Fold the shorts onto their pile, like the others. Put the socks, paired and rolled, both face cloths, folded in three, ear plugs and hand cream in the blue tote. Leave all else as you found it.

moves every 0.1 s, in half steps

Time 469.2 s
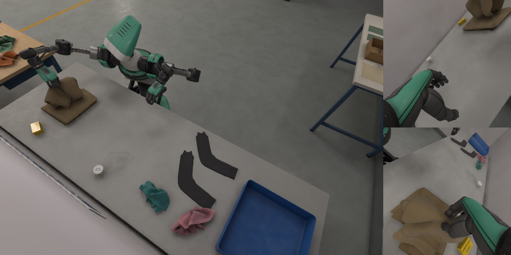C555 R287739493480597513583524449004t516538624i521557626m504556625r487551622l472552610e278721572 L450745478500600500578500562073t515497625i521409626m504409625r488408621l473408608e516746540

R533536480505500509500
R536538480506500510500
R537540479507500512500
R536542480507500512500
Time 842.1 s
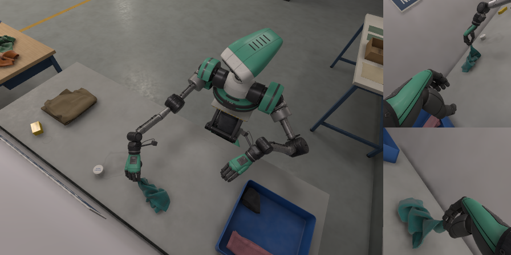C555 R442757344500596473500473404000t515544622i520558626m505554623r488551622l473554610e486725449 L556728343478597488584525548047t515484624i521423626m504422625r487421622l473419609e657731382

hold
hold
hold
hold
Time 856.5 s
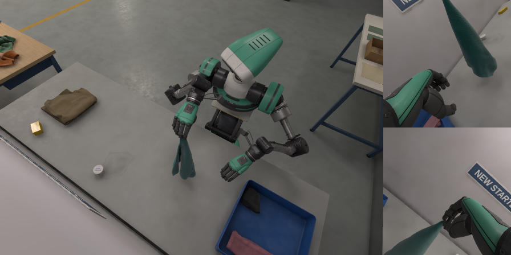C555 R501675359484593466461463416000t514544622i520558626m505554623r488551622l473554610e487700445 L556728343478597488584525548047t515484624i521423626m504422625r487421622l473419609e657731382

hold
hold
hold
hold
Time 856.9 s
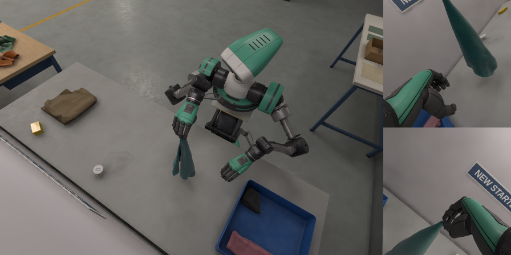C555 R501675359484593466461463416000t514544622i520558626m505554623r488551622l473554610e487700445 L556728343478597488584525548047t515484624i521423626m504422625r487421622l473419609e657731382

R500498503500498500500 L501500502503498503500
R501498504500492500500 L500500503504498505500
R501500504500488500500 L501500504505496506500
R501500504500488500500 L500500506508496506500
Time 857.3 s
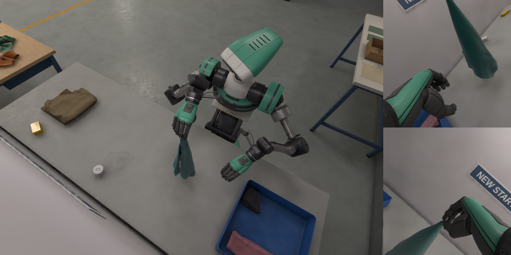C555 R501675359486593465466463414000t514544622i520558626m505554623r488551622l473554610e487701445 L556728344474596491582527551047t515484624i521423626m504422625r487421622l473419609e658731383

R502500506501486502500 L501500504509496508500
R502500506501484502500 L501500504509496511500r500501500
R502500506500482500500 L501502504509494511500
R504500507500482500500 L500502506511494509500
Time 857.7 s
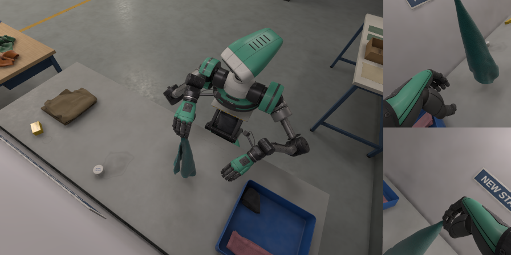C555 R502675360490593464477463410000t514544622i520558626m505554623r488551622l473554610e485703446 L556729345468595496578529556047t515484624i521423626m504422625r487422622l473419609e659733384

R504500507503480500500 L501502507512494511500
R501498507503480500500 L501500507512494514500
R504498507501478502500 L501502507513494512500
R504500507501478502500 L501502507513492512500l500501500
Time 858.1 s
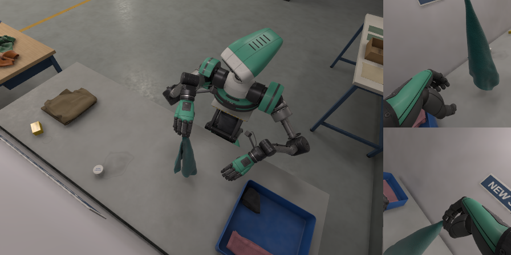C555 R503675362494593465492464407000t514544622i520558626m505554623r488551622l473554610e484704447 L555729347459591503572530562047t515484624i521423626m504422625r487422622l473419609e662734386

R502502509501476502500 L499504508514492514500
R502500509502476499500 L501504507514492514500
R504498507502476499500 L501504507514492514500
R504500507501474502500 L501502507514492517500
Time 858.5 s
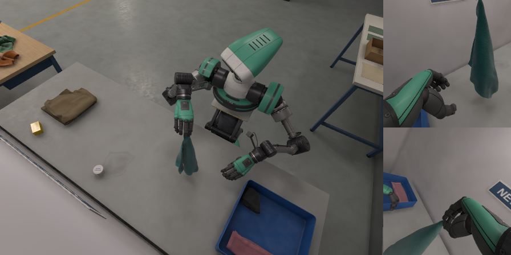C555 R504675363501594465509465407000t515544622i520558626m505554623r488551622l473554610e483706448 L555729348449586510565530570047t515484624i521423626m504422625r487422622l473420609e664737389

R505500509501474502500 L499502508516494516500
R503500510503474500500 L501502510516494516500
R503500510503472500500 L501504510516492516500
R505500509501472502500 L499504508516490516500t500499500i500501500
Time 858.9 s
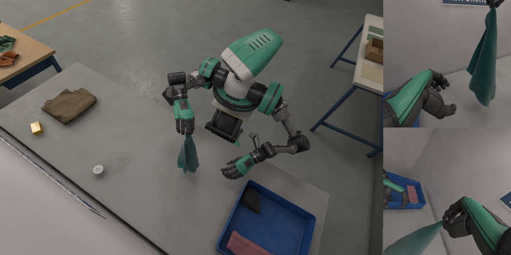C555 R505675365507594468528467410000t515544622i520558626m505554623r488551622l473554610e483706448 L555730351439577517557529577047t515484624i521423626m504422625r487422622l473420609e667739392

R504500507501474502500 L499504508516492516500m500501500
R504500507503474500500 L501504510516492516500
R504500507503474500500 L501504510516492516500
R503500510501472502500 L501504510516492516500
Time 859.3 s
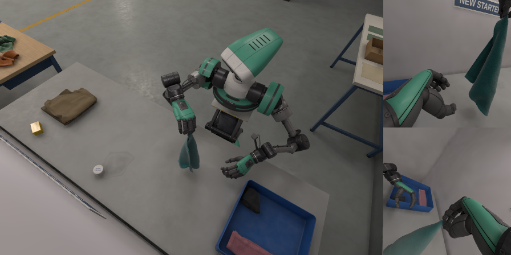C555 R506676367512595471545469416000t515544622i520558626m505554623r488551622l473554610e484705447 L554730353429567521549525584045t515483624i521424626m504423625r487422622l473420609e669742396

R503500510501472502500 L499504508516492516500
R504500507503474500500 L499504508514492517500
R504500507503474500500 L501504510514492517500
R504500507501474502500 L501504510514492514500r500501500
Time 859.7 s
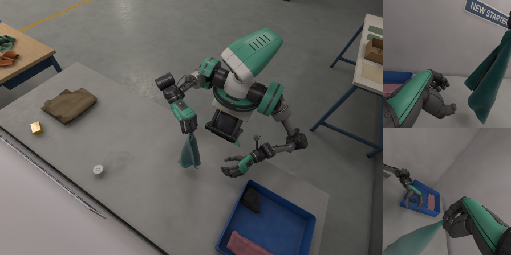C555 R507676369517595476561470427000t516544622i520558626m505554623r488551622l473554610e486703446 L554731354420556523540521589045t515483624i521424626m504423625r487422622l473420609e671747400

R504500507501476502500 L498504510514492514500
R504498507501476502500e501480502 L498504510514492514500
R504498507501476502500i500489496e495476507 L499504508514494514500
R504500507503478500500e500478503 L501504510513494512500
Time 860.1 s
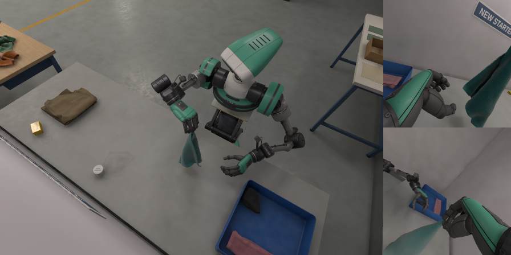C555 R508676371520596480574472439000t516544622i521558626m505554623r488551622l473554610e486699446 L554732356414545524533515593045t515483624i521424626m504423625r487423622l473420609e671751405

R504502507503480500500e503480497 L501504510513494512500
R504498507501480502500e501476502 L501502507512492514500l500501500
R502500506501480502500e503478503 L499504508510494512500
R502500506500480500500 L499502508512494511500
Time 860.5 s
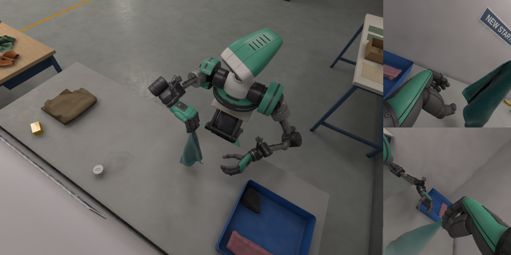C555 R509677372522596484582473450000t516544622i521558626m505553623r488551622l473554610e487695446 L553732358409534523527509596045t515483624i521424626m504423625r487423622l473421609e670756410

R504500505502482499500e506478498 L500502506511494509500
R503500503503484500500 L500504506509494511500
R501498504501486502500 L500502506508496509500
R504500505501488502500e506482498 L500502506508496506500
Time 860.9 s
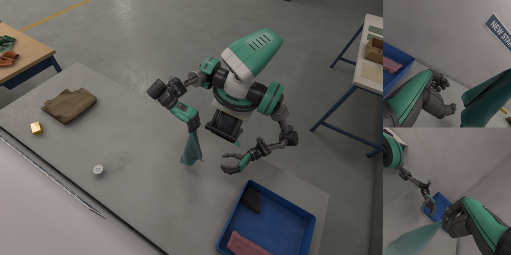C555 R509677373524596488588474460000t517544622i521558626m505553623r488551622l473554610e489691446 L553732359406526521523504597045t515483624i521424626m504423625r487423622l473421609e668760414

R503500503501490502500 L500502506508498506500
R500500503500490500500 L500502506505498506500t500499500
R503498503500492500500e503486500 L500500503504498505500
R501500502500494500500e500488503 L500500503504498505500
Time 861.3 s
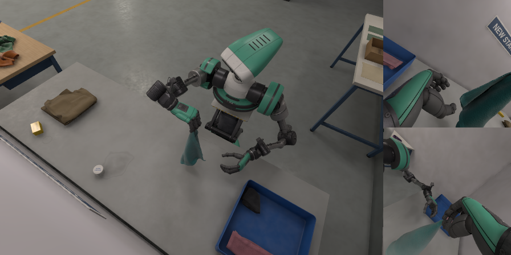C555 R510677374524597490590474466000t517544622i521558626m505553623r488551622l473554610e490688446 L553733360405522521521501598044t515483624i521424626m504423625r487423622l473421609e667762416

Re500494500
Le503498500
R501498502
hold
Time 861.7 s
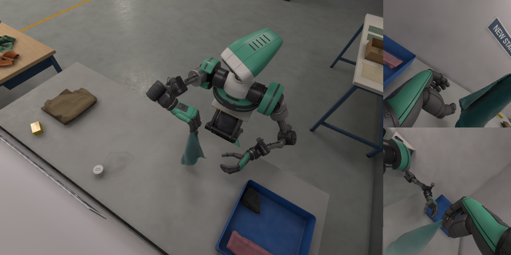C555 R510677374524597490591474467000t517544622i521558626m505553623r488551622l473554610e490687446 L553732360404521520521501598044t515483624i521424626m504423625r487423622l473421609e667762417

hold
hold
hold
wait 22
L492504509500492500500r500502500l500501500
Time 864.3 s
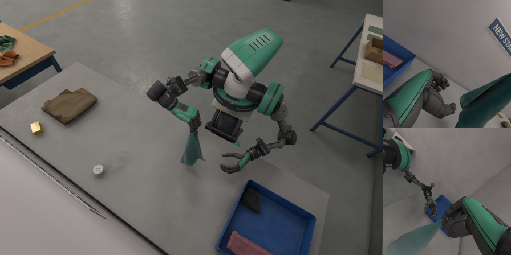C555 R510677374524597490591474467000t517544622i521558626m505553623r488551622l473554610e489687446 L553733360404521520521501598044t515483624i521424626m504423625r487423622l473421609e667762417

L483508520500482500500t500495500i500503500m500501500r500503500l500502500
L475510526500476500500t500498500m500502500r500502500
L471510527500474500500t500496500r500502500l500502500
L468512530500472500500t500491498i500505499m500504499
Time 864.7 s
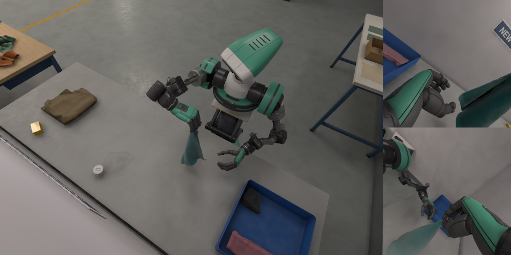C555 R510677374524597490591474467000t517544622i521558626m505553623r488551622l473554610e489687446 L548735364402521505506500600039t515480624i521426626m504425625r487425622l473423609e656772427

L466512531500470500500t500499500i500501500m500501500r500502500l500502500
L466512531500468500500t500497500i500503500m500502500e426528570
L466512528500470500500t500503501i501500501m500502501r500502500l500502500e441516557
L468512524498474501500t500498500i500501500m500501500e454510541
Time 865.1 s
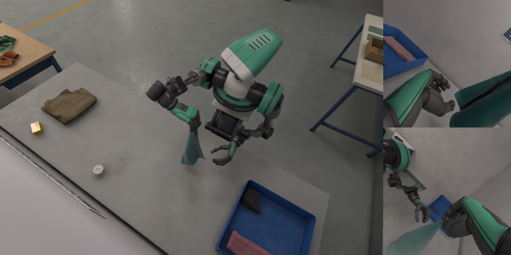C555 R510677374524597490591474467000t517544622i521558626m505553623r488551622l473554610e489687446 L541737370404521484483500599032t515476624i521429626m504427625r487428622l473425609e640778441

L470512520500478500500t500501500m500502500r500502500l500502500e464506528
L472510516500482500500r500501500e471504512
L473508512500486500500i500501500m500502500r500501500l500502500e476502499
R500500500 L472508508500488500500t500496500i500502500e478502490
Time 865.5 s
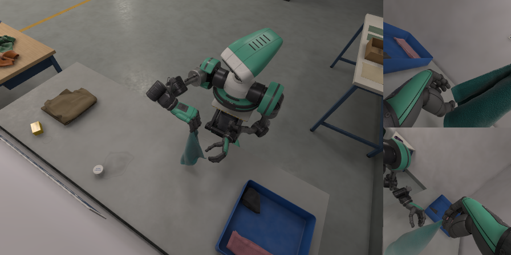C555 R510677374524597490591474467000t517544622i521558626m505553623r488551622l473554610e489687446 L535740373407521470470500595032t515476624i521430625m504429625r488429622l473427609e634779445

L471506503500488500500t500499500m500502500r500501500e477500482
L475506498500490500500t500496500i500502500r500506500l500506500e480500480
L479504494500494500500t500501500i501500500m499500500r500502500l500502500e485500479
L484502490m500501500e491498474
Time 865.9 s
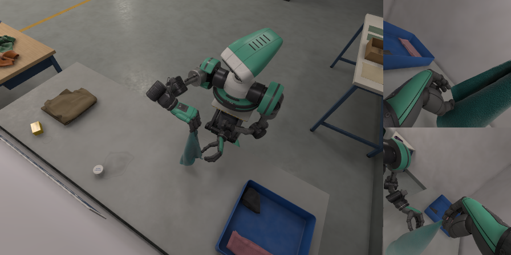C555 R510677374524597490591474467000t517544622i521558626m505553623r488551622l473554610e489687446 L529741373409521464463500593027t515473624i521432625m504431625r488433622l473431609e629779441

L486500486t500501500i500501500e493498470
L486498483i500501500e493496467
L485498479500500500500r500501500l500501500e492496465
L485498479t500495499i500502499m500501499r500506500l500505500e493494464
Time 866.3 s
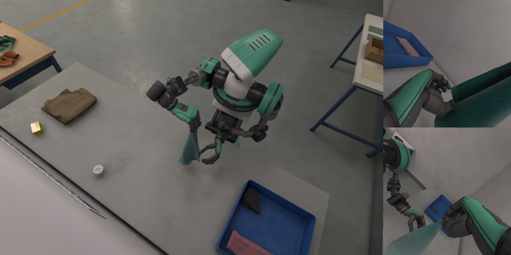C555 R510677374524597490591474467000t517544622i521558626m505553623r488551622l473554610e489687446 L526741369409521463463500593027t515475624i521432625m504432625r488432622l473430609e627778434

L488498479t501491498i500504499m500503499e496494467
L489498483t501489497i500505499e498492470
L493498488e499494474
Lt500496500m500502500r500501500l500502500e500496484
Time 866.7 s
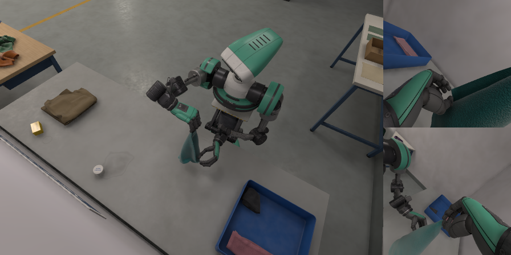C555 R510677374524597490591474467000t517544622i521558626m505553623r488551622l473554610e489687446 L523741366409521463463500593013t516464622i521437624m504435624r488438622l473435609e627777427

L500500497t500501501m500501500r500501500
Lt499510503i500496501m500498501r500495500l500495500
hold
Li500496501
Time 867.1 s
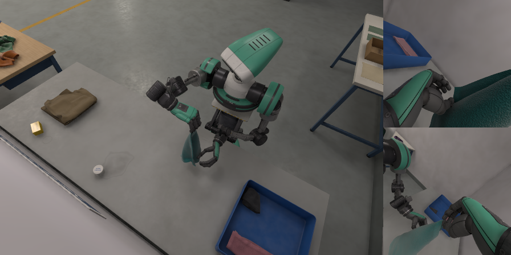C555 R510677374524597490591474467000t517544622i521558626m505553623r488551622l473554610e489687446 L523741365409521463463500593021t515470624i521435625m504434625r488434622l473432609e627777426

hold
hold
hold
hold
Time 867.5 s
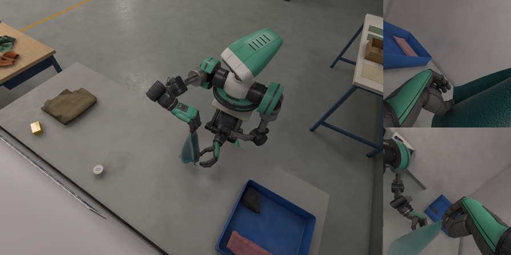C555 R510677374524597490591474467000t517544622i521558626m505553623r488551622l473554610e489687446 L523741365409521463463500593025t515473625i521433625m504433625r487433622l473430609e627777426

hold
hold
hold
hold
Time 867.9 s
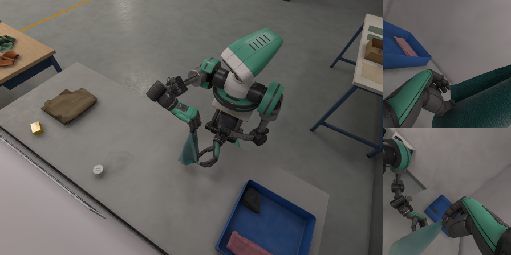C555 R510677374524597490591474467000t517544622i521558626m505553623r488551622l473554610e489687446 L523741365409521463463500593025t515473625i521433625m504433625r487433622l473430609e627777426

hold
hold
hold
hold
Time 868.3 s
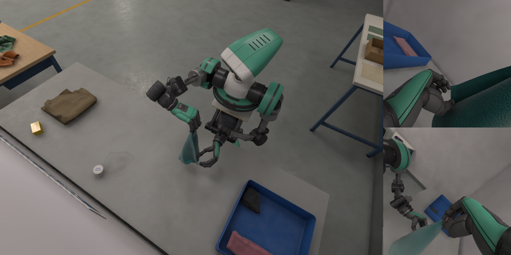C555 R510677374524597490591474467000t517544622i521558626m505553623r488551622l473554610e489687446 L523741365409521463463500593025t515473625i521433625m504433625r487433622l473430609e627777426

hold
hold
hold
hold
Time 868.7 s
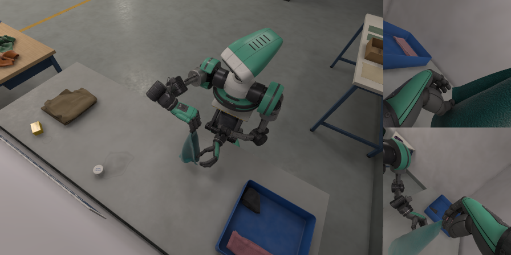C555 R510677374524597490591474467000t517544622i521558626m505553623r488551622l473554610e489687446 L523741365409521463463500593025t515473625i521433625m504433625r487433622l473430609e627777426

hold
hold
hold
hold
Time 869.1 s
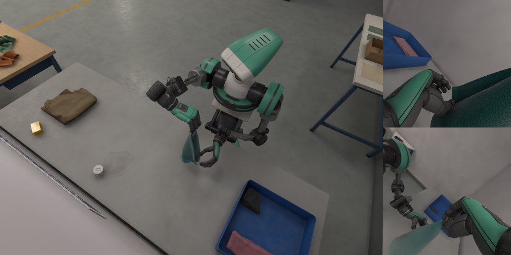C555 R510677374524597490591474467000t517544622i521558626m505553623r488551622l473554610e489687446 L523741365409521463463500593025t515473625i521433625m504433625r487433622l473430609e627777426

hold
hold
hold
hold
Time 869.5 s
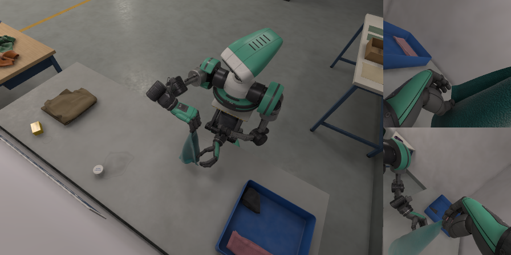C555 R510677374524597490591474467000t517544622i521558626m505553623r488551622l473554610e489687446 L523741365409521463463500593025t515473625i521433625m504433625r487433622l473430609e627777426

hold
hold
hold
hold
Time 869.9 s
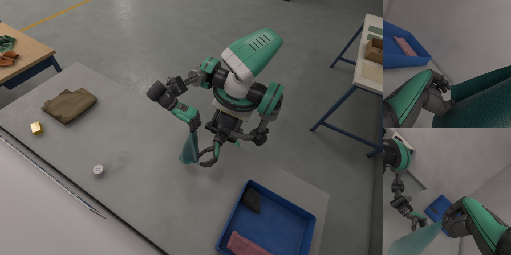C555 R510677374524597490591474467000t517544622i521558626m505553623r488551622l473554610e489687446 L523741365409521463463500593025t515473625i521433625m504433625r487433622l473430609e627777426

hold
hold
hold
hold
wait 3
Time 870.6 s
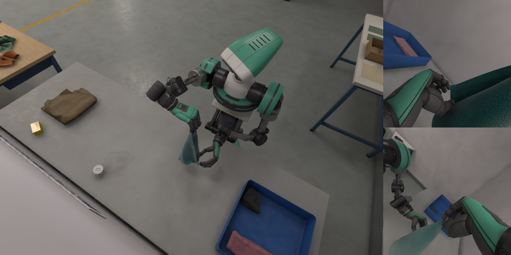C555 R510677374524597490591474467000t517544622i521558626m505553623r488551622l473554610e489687446 L523741365409521463463500593025t515473625i521433625m504433625r487433622l473430609e627777426

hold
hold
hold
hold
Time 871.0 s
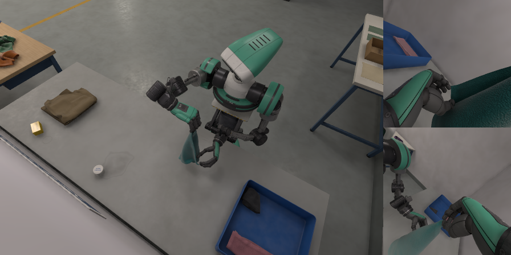C555 R510677374524597490591474467000t517544622i521558626m505553623r488551622l473554610e489687446 L523741365409521463463500593025t515473625i521433625m504433625r487433622l473430609e627777426

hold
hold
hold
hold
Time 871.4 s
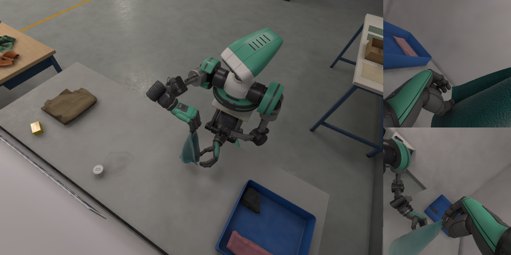C555 R510677374524597490591474467000t517544622i521558626m505553623r488551622l473554610e489687446 L523741365409521463463500593025t515473625i521433625m504433625r487433622l473430609e627777426

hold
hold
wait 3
L503498497500504500500t500501500i500499500m500499500r500499500l499499500e512496487
L508498494500508500500t500502500i500498500m500498500r500498500l499498500e528492474
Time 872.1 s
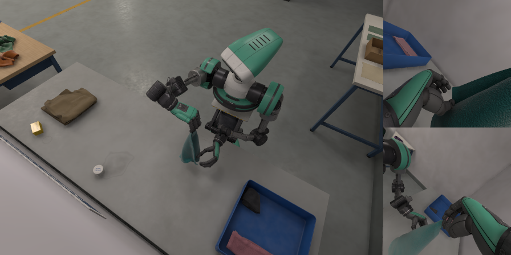C555 R510677374524597490591474467000t517544622i521558626m505553623r488551622l473554610e489687446 L523741365409521464464500593025t515473625i521433625m504433625r487433622l473430609e628777425

L511498491500512500500e534492472
L511498491500516500500t500502500i500498500m500498500r500498500l500498500
L509498492500516500500t500502500
L509496492500516500500t500502500i500498500m500498500r500498500l500498500
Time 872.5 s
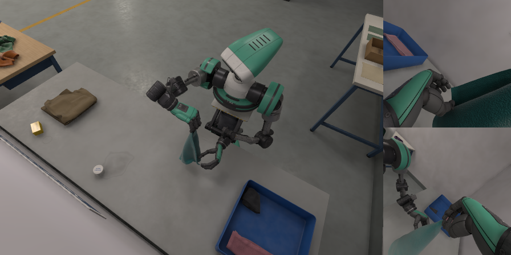C555 R510677374524597490591474467000t517544622i521558626m505553623r488551622l473554610e489687446 L525741363406521474473500596030t515475624i521431625m504431625r487430622l472428609e635775420

L508496494500516500500t500502500
L505496493500514500500
L497498497500514500500
L493498498499512498500
